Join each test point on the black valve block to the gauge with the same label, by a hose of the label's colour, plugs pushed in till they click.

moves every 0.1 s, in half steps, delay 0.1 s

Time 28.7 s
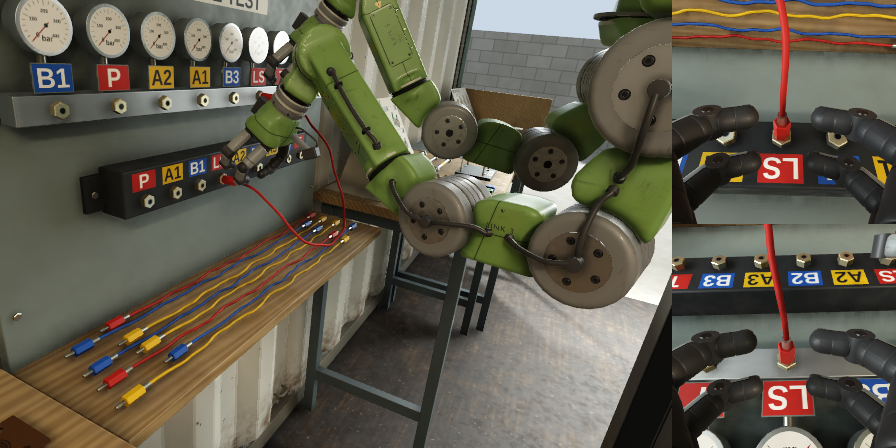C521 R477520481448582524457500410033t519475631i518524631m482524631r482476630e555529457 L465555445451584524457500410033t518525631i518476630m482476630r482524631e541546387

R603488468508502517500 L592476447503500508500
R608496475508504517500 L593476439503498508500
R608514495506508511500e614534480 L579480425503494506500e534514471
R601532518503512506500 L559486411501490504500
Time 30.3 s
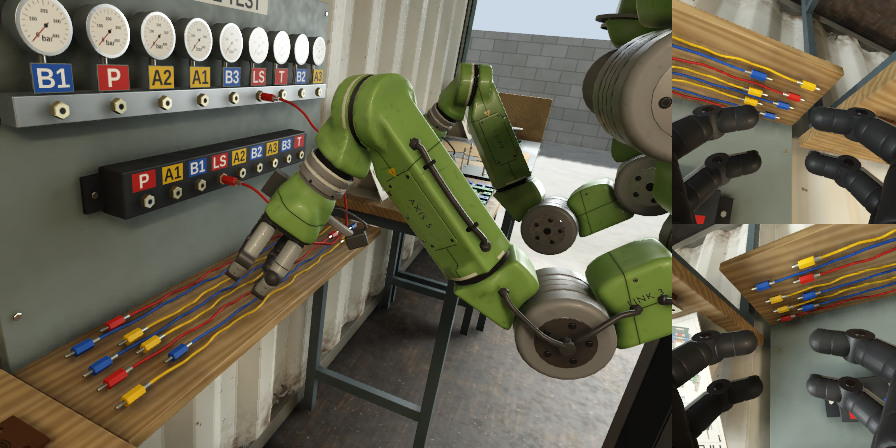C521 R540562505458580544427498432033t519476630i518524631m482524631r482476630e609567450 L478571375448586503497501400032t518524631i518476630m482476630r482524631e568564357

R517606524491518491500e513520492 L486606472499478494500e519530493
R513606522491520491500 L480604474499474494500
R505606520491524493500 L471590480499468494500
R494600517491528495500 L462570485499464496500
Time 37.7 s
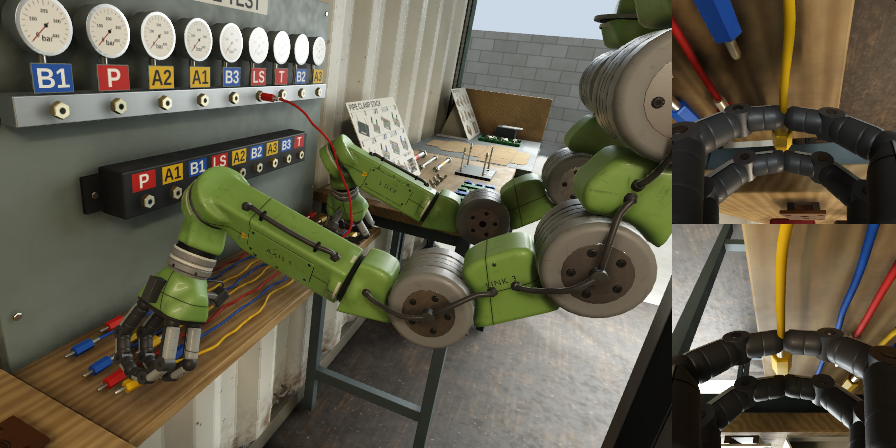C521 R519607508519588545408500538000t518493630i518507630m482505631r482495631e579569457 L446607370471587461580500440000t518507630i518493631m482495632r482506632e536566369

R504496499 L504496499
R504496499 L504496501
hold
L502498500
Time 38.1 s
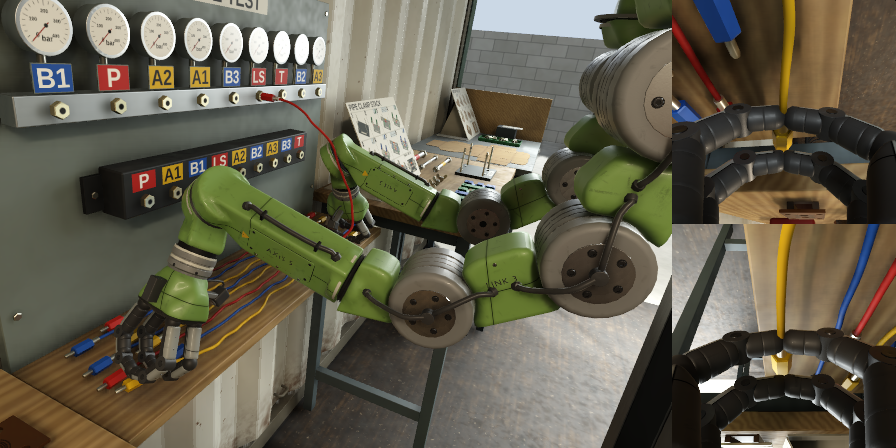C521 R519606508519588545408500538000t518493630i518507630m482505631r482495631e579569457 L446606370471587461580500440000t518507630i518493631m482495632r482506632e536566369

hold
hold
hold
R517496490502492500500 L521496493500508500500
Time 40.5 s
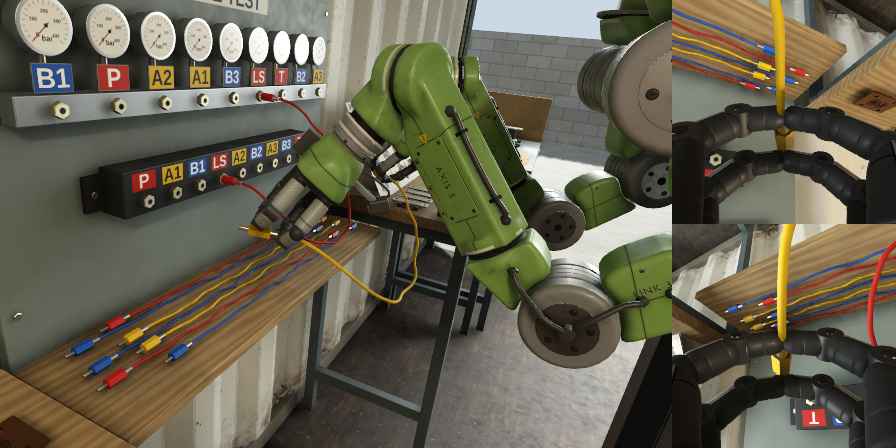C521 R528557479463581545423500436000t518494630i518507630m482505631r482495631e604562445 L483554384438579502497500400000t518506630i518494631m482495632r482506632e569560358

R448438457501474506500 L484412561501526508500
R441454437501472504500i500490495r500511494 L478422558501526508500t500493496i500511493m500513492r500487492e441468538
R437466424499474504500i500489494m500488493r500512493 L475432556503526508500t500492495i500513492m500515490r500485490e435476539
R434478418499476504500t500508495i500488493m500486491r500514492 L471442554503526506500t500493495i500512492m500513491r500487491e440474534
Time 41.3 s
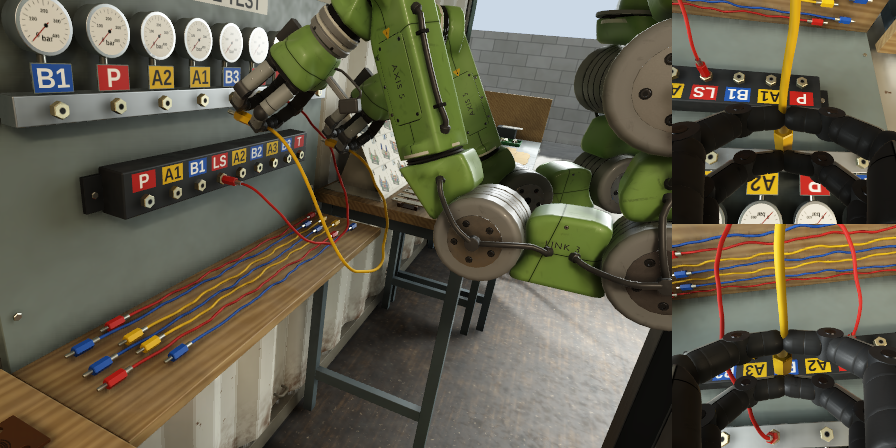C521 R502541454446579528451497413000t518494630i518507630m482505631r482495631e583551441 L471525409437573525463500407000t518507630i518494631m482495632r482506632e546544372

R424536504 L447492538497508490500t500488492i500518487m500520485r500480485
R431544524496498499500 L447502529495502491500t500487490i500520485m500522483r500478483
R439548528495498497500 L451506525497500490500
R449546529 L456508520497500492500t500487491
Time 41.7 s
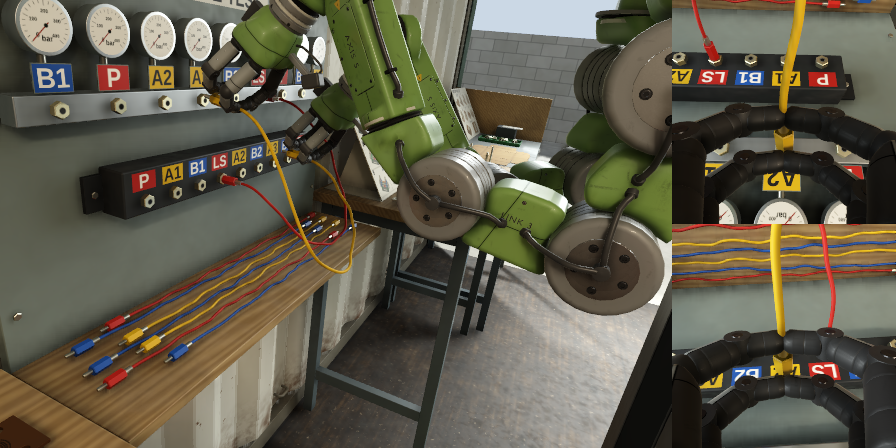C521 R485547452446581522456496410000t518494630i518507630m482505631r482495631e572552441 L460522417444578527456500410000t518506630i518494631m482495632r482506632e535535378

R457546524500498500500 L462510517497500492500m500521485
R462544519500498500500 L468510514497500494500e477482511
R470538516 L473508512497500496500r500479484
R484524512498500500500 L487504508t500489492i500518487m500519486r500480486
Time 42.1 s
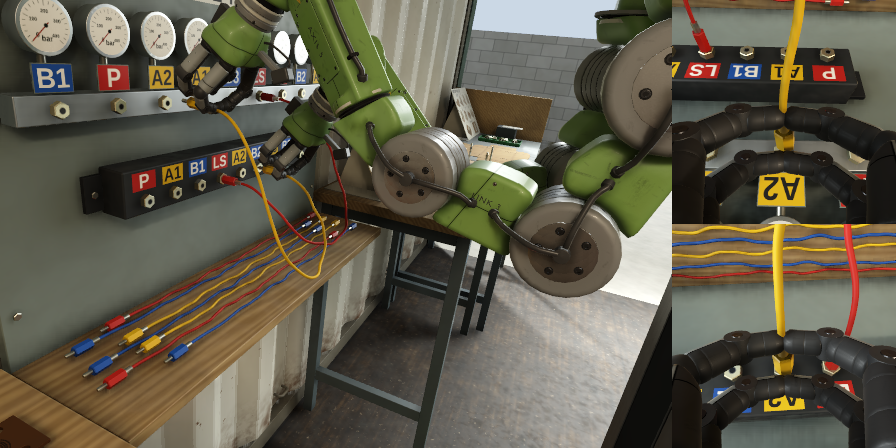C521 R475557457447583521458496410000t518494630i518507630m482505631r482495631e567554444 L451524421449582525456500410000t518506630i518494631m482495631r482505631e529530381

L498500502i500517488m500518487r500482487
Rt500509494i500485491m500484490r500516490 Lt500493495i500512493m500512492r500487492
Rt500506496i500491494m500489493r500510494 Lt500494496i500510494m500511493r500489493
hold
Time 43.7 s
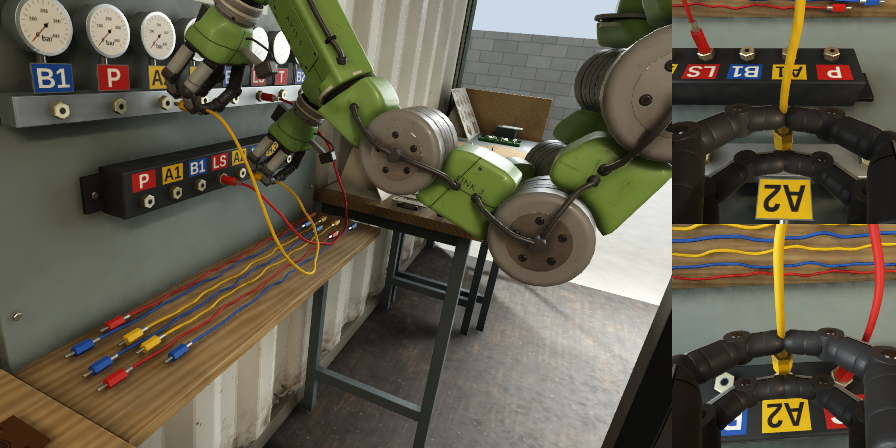C521 R470560460451585518458496409000t518494631i518507630m482505631r482495631e562554446 L447526424456587524453500412000t518507631i518494631m482495631r482505631e524525383

R496496503 L496496503
R496498503 L498496502
R496498503 L496496503
R495498505 L494498503
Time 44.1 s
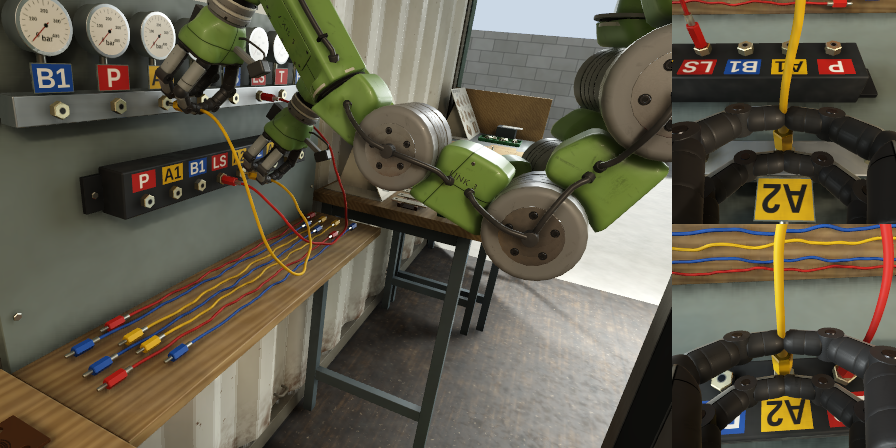C521 R468560460451585518458496409000t518494631i518507630m482505631r482495631e561553446 L446526424456587524453500412000t518507631i518494631m482495631r482505631e523524383

R495498505 L492500503
R495498505 L492500503
R493498505i500489494m500488493r500512493 L493500505500498502500i500511493m500512493r500487492
R491500507t500508495i500487493m500486491r500514492 L491502505t500492495i500513492m500514491r500485491
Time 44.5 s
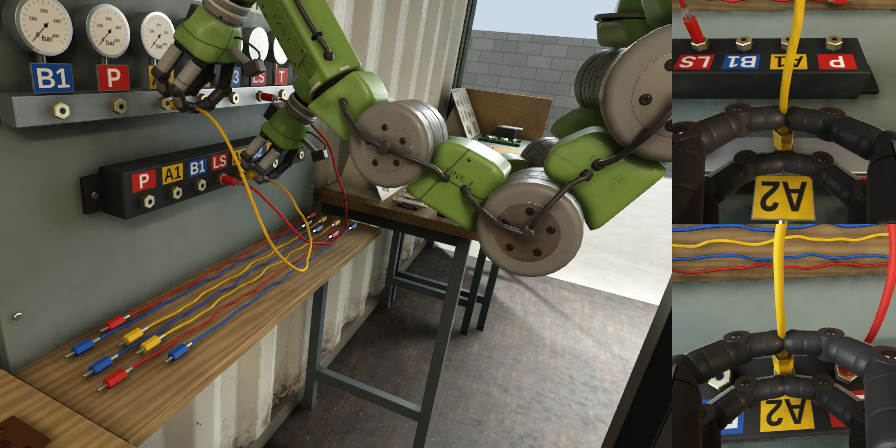C521 R467560461451585518458496409000t518494630i518507630m482505631r482495631e560552446 L444526425456587524453500412000t518507630i518494631m482495631r482505631e521524384

R489502510t500509494i500485491m500484489r500515490 L489504508t500491494i500515490m500516489r500484489
Rt500510493i500484489m500482487r500517488 Lt500489493i500517489m500518488r500482487
Rt500511492i500482488m500480486r500519487 Lt500488492i500518487m500519486r500480485
Rt500512491i500480486m500479484r500521485 Lt500487491i500520486m500521484r500478484
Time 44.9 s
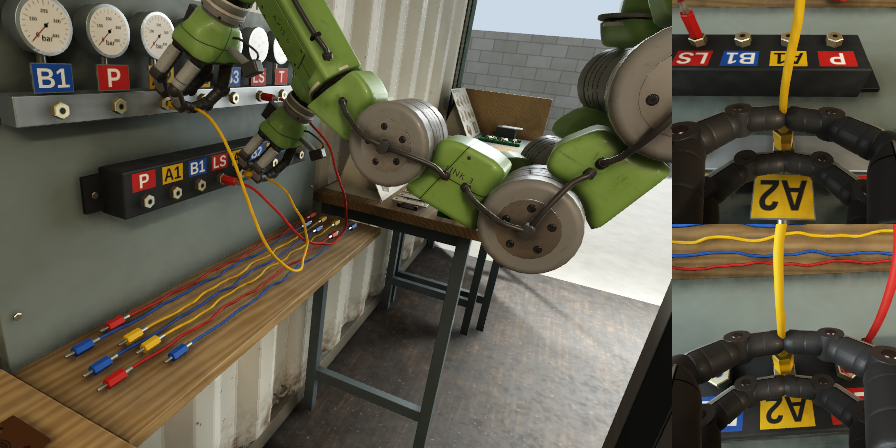C521 R466560462451585518458495409000t518494630i518507630m482505631r482495631e559551447 L443526426455586523454500411000t518506630i518494630m482495631r482505631e520524384

R497500505i500480487
Rt500514490i500478484m500476481r500523482 Lt500485489i500523483m500524481r500476481
R493500505500502500500t500517487i500474480m500473476r500527477 L492500503500498500500t500482486i500526478m500527476r500472476
R491500507i500474479m500472476 L491500505500496502500i500527478m500528476r500472475
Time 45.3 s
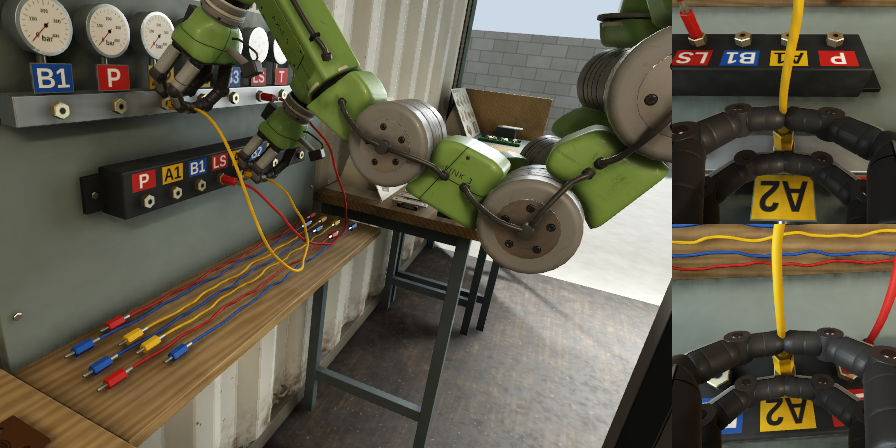C521 R465560462451585518458495409000t518494630i518506629m482505631r482495631e559551447 L443526426455586523454500411000t518506630i518494630m482495631r482505631e520524384

R487500510t500517486r500528476 L489502506500496502500i500527478
R484502512500502500500 L485508506500496502500
R478504517 L477510509
R474506520t500517487 L473512512
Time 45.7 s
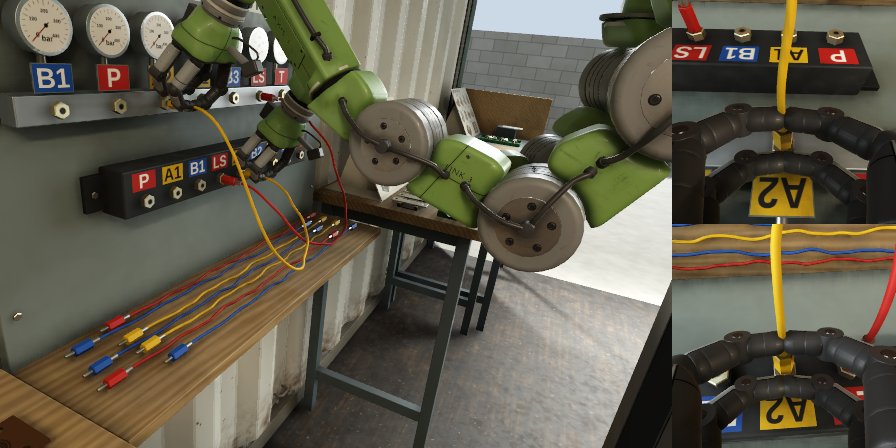C521 R465560462451585518457495410000t518495629i518507629m482505631r482495630e558550447 L442526426454586523456500410000t518506629i518494629m482495631r482505631e520524385

R476506519 L475512509
L477512509t500483488i500527480
R478508517
Rt500517488
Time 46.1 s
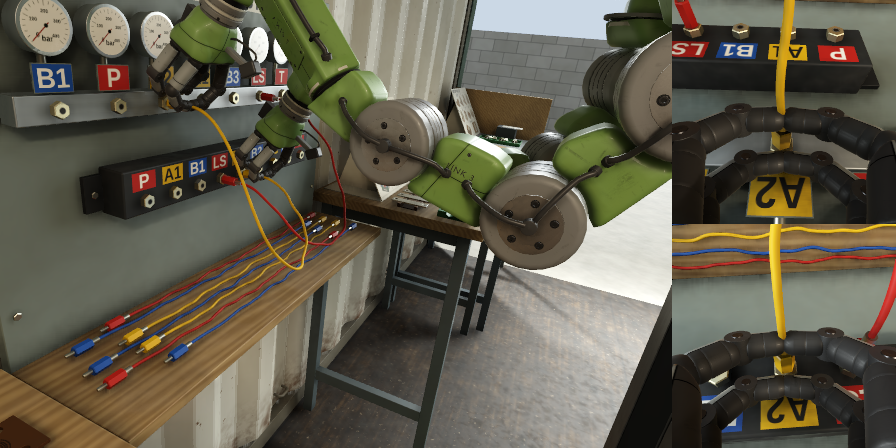C521 R464560462452586518457495410000t518495629i518507629m482505631r482495630e557550448 L441526426453585523457500410000t518505628i518494629m482495631r482505631e519524385

hold
R484504514
hold
hold
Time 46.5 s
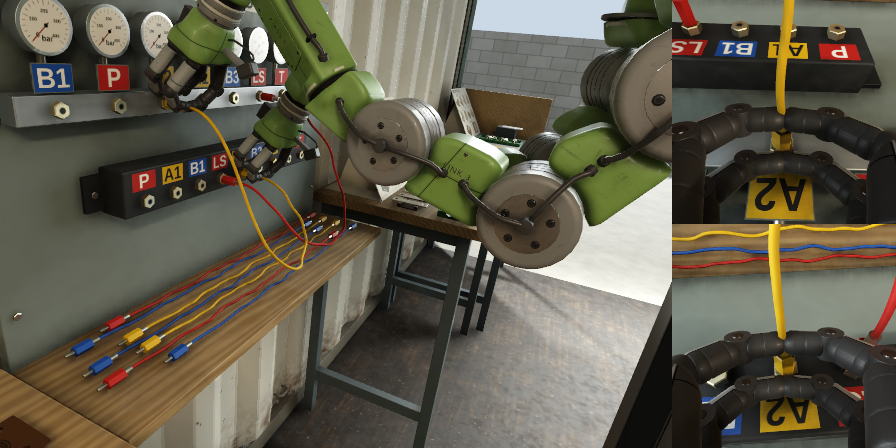C521 R463561463452586518457495410000t518495629i518507629m482505631r482495630e557550448 L441526426453585523457500410000t518505629i518494629m482495631r482505631e519524386

hold
hold
hold
R493500507t500514490i500477483m500476479r500524480 L495504505t500486490i500523483m500525479r500475479
R504496499t500502497i500491494m500491491r500509491 L504498501t500498496i500509493m500509490r500491490
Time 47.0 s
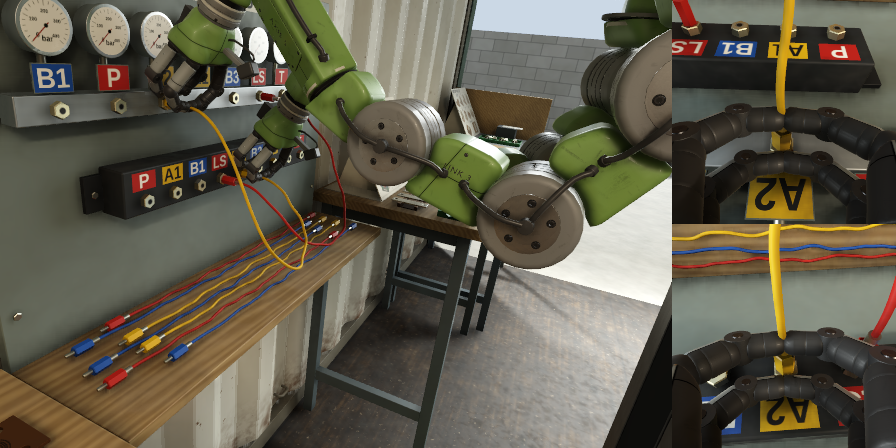C521 R464561463452586518457495410000t518495629i518507629m482505631r482495630e557550448 L441526426453585523457500410000t518505629i518494629m482495631r482505631e519524386

R504496499t500487501i500510501m500512499r500489499 L504498501t500512501i500489500m500489498r500511498
R504494499t500482502i500518501m500519500r500481500 L504494501t500518503i500482501m500481500r500519500
R512484498t500481503i500520502r500482502 L512482496t500519504i500479503
R521476493500500502500t500490501i500512501 L523474491500500502500t500510502i500487502
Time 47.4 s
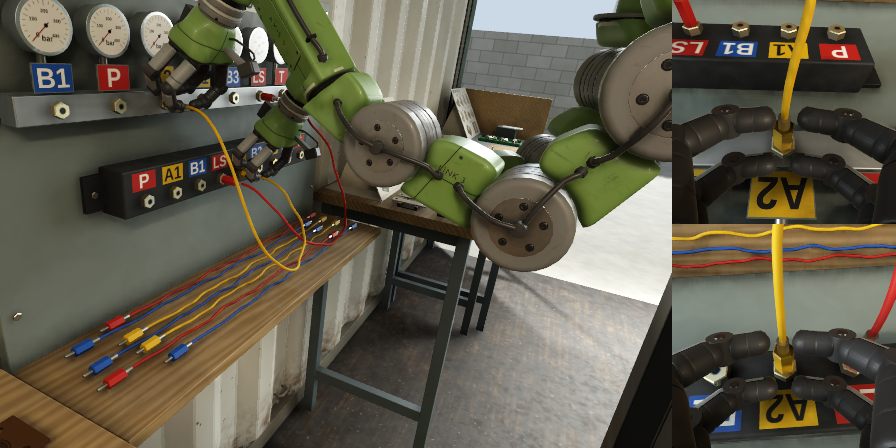C521 R464560463452585519457495410021t518480630i518517630m482517630r482483630e558550447 L441525427454586522457500410021t518520631i518483629m482484629r482517630e520524385

R535472487t500498500i500504501 L538474481503500506500t500502500i500496501
R546476482503500504500 L551478473505500509500t500498499
R561478474503500506500t500502500i500499500 L568480463506500513500
R578478467503500506500i500499500 L582482452506500515500i500501500
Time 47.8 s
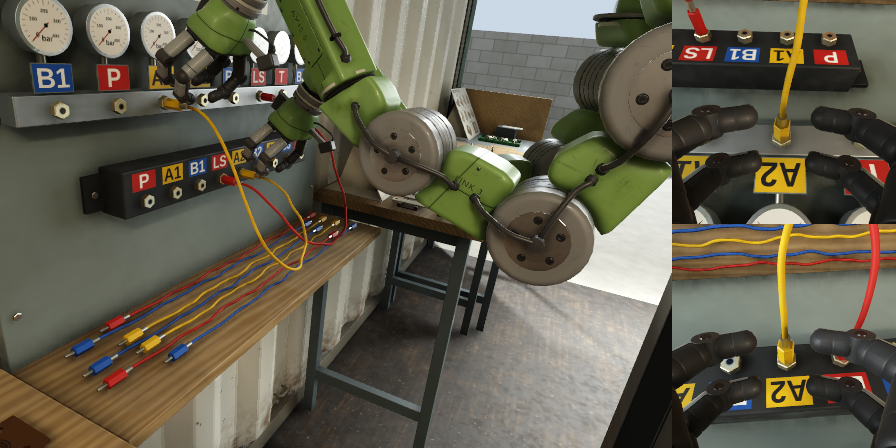C521 R471555460449584520457495410033t518475631i518525631m482524630r482476630e561552446 L449521422449582525457500410033t518524631i518475631m482477630r482524631e525526383

R592476465503500506500 L591486443508498517500
R598476466505502505500 L592496435508496515500
R603478484505504505500 L579518425506490511500e565560457
R604484508503508504500e577510500 L559540417503486506500e553566458
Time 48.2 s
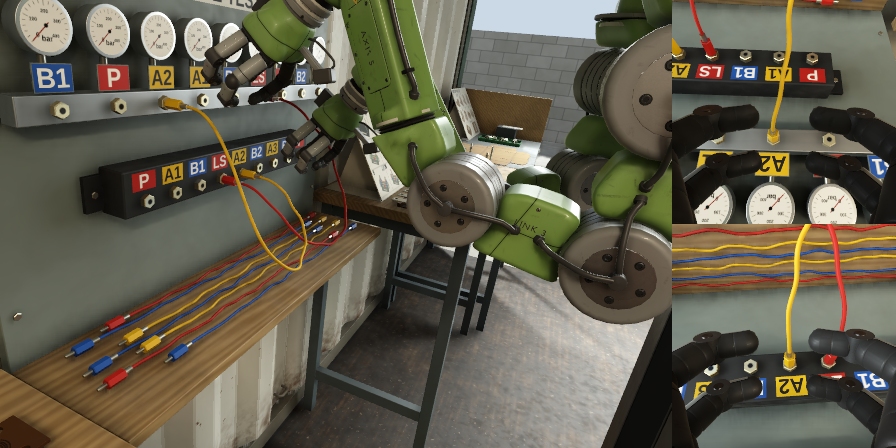C521 R490550453445580522457495410032t518476631i518524631m482524630r482476630e574557442 L467519410439574528458500409032t518524631i518476631m482476630r482524631e539537374

R598492537502512500500e576504510 L537560416500482500500e549562459
R589498559502514498500e573498516 L523570418497480494500
R579506574501516496500e565496521 L515578419497478492500
R570508583501516494500e557494520 L514580421497478492500
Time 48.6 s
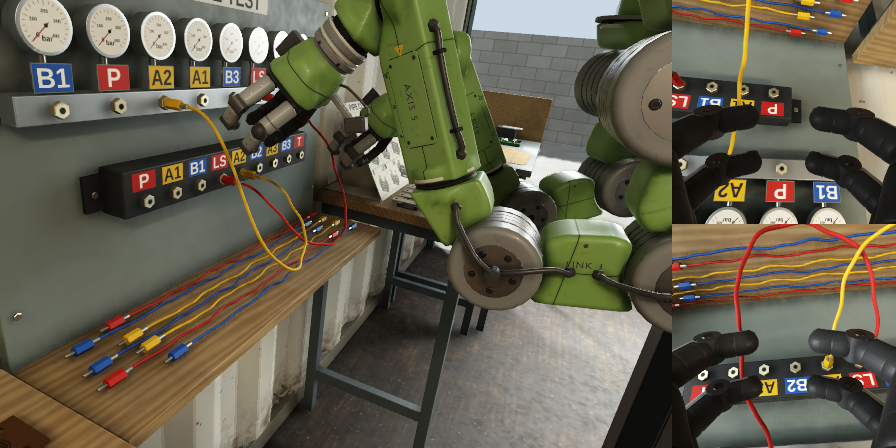C521 R510548461446579527450496414032t518476631i518524631m482524630r482476630e590559443 L474531392435573521470501405032t518524631i518476631m482476630r482524631e550550365

R566510588501516494500e549494520 L510586426497478492500e526530482
R565510590499518494500 L507592434497478490500
R562516588499518494500 L505600445497478490500
R560524587499518494500 L504604457498478488500
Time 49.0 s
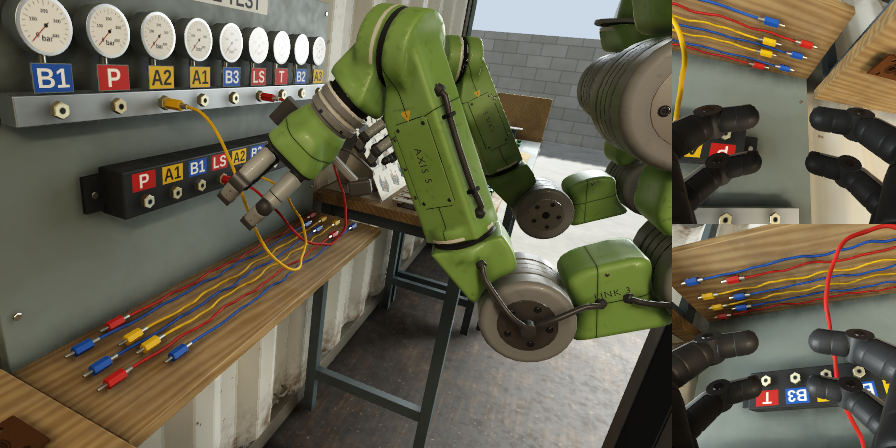C521 R524550480452581533440497420032t518476631i518524631m482524630r482476630e601559447 L476550377437577510485501401032t518524631i518476631m482476630r482524631e558561360

R558538583501518494500 L500606468498480488500
R555550579499520494500 L499608476498482488500
R548566568497520494500e513516504 L498610482500482486500e533528491
R538580559497520494500 L494610487500480486500
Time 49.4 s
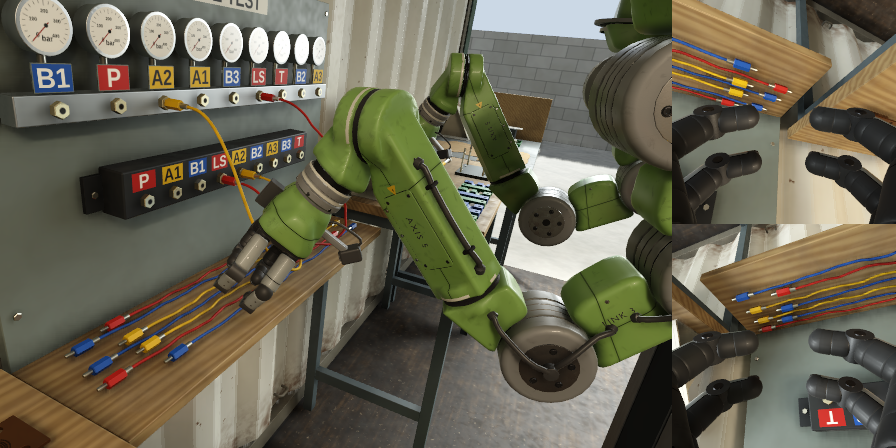C521 R535559497460584538430499429032t518476631i518524631m482524630r482476630e606563450 L476573370444583501500501400032t518524631i518476631m482476630r482524631e565572357

R531592546497520494500 L489610493500478488500
R523598537495520497500 L484604502501474490500
R517600534495520495500 L474586516503468492500
R515600534495520495500 L466564529503464494500
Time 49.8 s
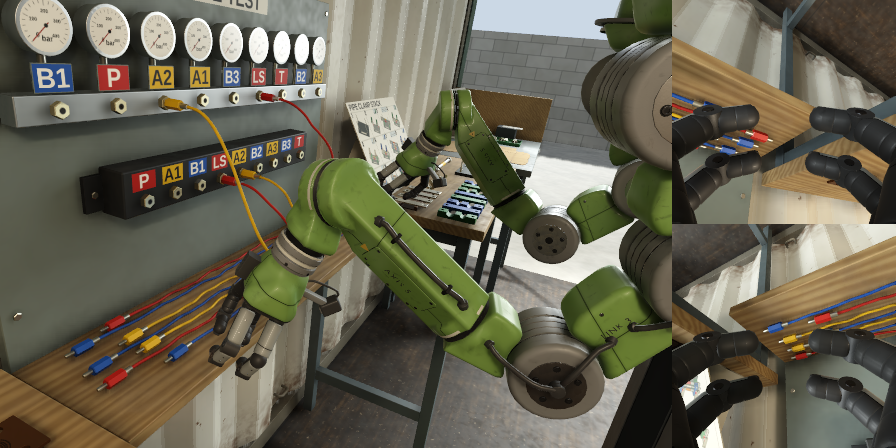C521 R541579507469586540421499439032t518476631i518524631m482524630r482476630e611572449 L473596370452587492518501402032t518524631i518476631m482476630r482524631e568577357

R505594538495526497500 L459538540504462497500
R494584543498532498500 L458516546502462502500
R480562545500536498500 L456502550503462504500
R470540544500536498500 L455498553503462506500
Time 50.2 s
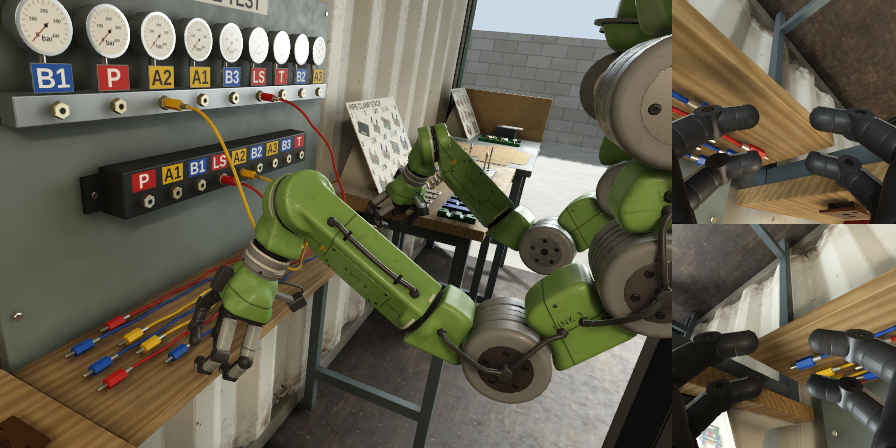C521 R541599516480588542410500457032t518476631i518524631m482524630r482476630e611578449 L464603378457588481544502410032t518524631i518476631m482476630r482524631e558578362

R461518542500536500500 L455496553505462505500
R457506540502538500500 L454496551505462503500
R455500538502538502500 L462496544503468504500
R453496539502536502500 L470496534503474504500
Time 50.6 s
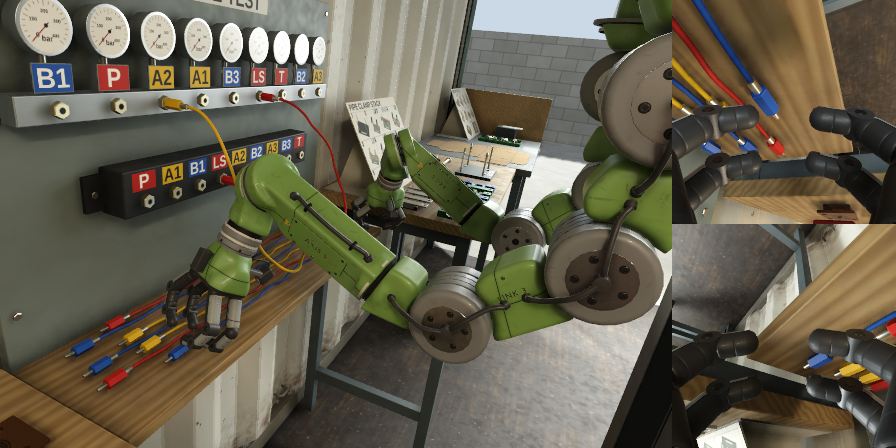C521 R533603525493588546401501483032t518476631i518524631m482524630r482476630e600577456 L454603389461588471567505426032t518524631i518476631m482476630r482524631e544573371

R453496539502536502500 L484496518
R455494536504536501500 L495496505502496502500
R460496532504532501500 L502500498
R469496524502524500500
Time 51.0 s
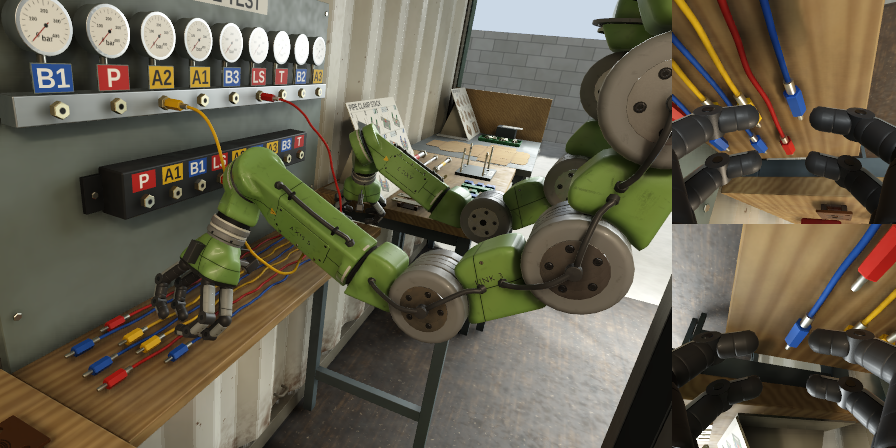C521 R523603534505588548400500510032t518476631i518524631m482524630r482476630e585571464 L451603392463587469574507433032t518524631i518476631m482476630r482524631e539570376

R484496514500514500500
hold
hold
R502498498
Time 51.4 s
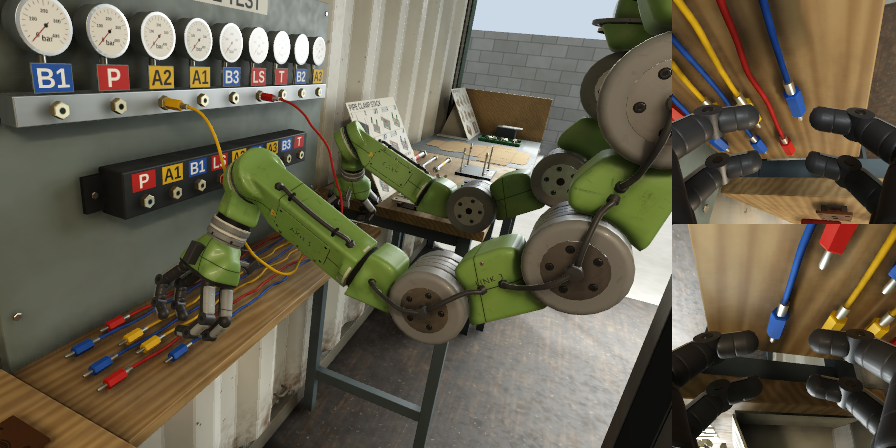C521 R520603537510587548402501519032t518476631i518524631m482524630r482476630e578567468 L451603392463587469573507432032t518524631i518476631m482476630r482524631e539570375

hold
hold
hold
Li500501500
R500504498t500506500i500494500m500494500r500506500 L502504498t500494500i500506500m500506500r500494500
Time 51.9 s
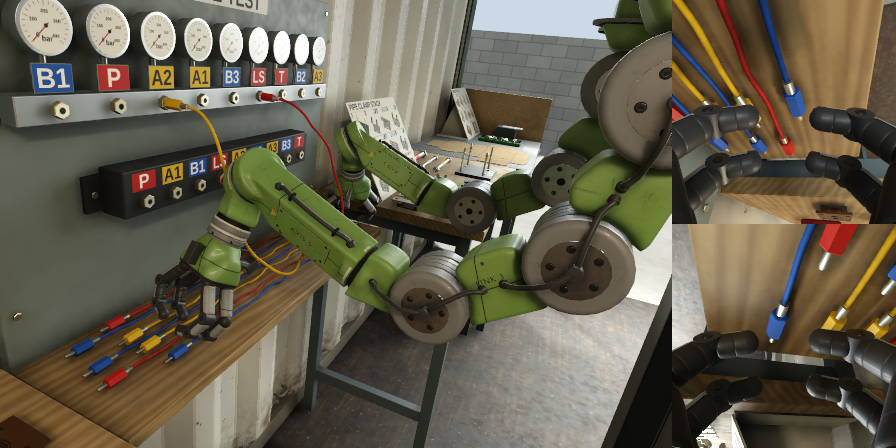C521 R520603536509587548402500518032t518476631i518524631m482524630r482476630e578567468 L451603392463587469573507432032t518524631i518476631m482476630r482524631e539570375

R499512496t500511500i500489500m500489500r500511500 L499510496500500502500t500489500i500511500m500511500r500489500
R499520494500500502500t500504498i500493497m500493497r500507497 L499518494503502504500t500496498i500507497m500507497r500493497
R499526494t500498500i500499500m500499500r500501500 L499522496503502504500t500502500i500501500m500501500r500499500
R499528494t500500501i500497500m500497500r500503500 L499524496503500504500t500500501i500503501m500503501r500497501
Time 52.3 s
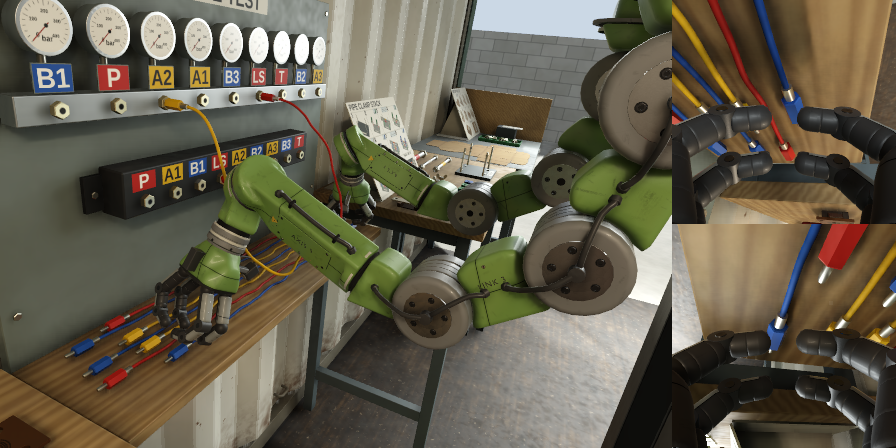C521 R519606536509587548402500519016t518483630i518516629m482515629r482484629e579568468 L450606392461587470573509432016t518517630i518484629m482485629r482516629e540571375

R499526496t500502501m500497502r500503502 L500522498t500498501
R500520498t500505500 L502518498t500495500i500503500
R502512500t500505497i500494497m500494497r500506497 L504512497t500495497i500507496m500507496r500493496
R502506500t500512493i500484491m500483490r500516490 L513506494498494498500t500489494i500517490m500516490r500484490
